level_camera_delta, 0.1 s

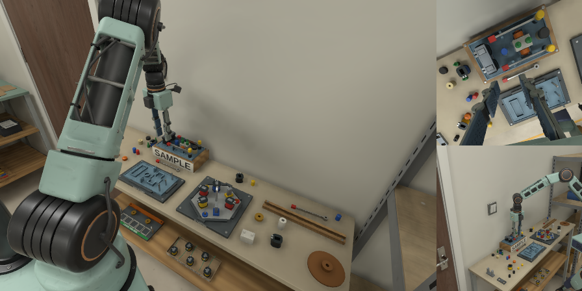R -192 485 780, 5 100 1, 78 -3 -63, 42. Base. Camera 1467, 3 56 83, 100 -6 0

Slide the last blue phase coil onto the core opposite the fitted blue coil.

R464509556500490503500
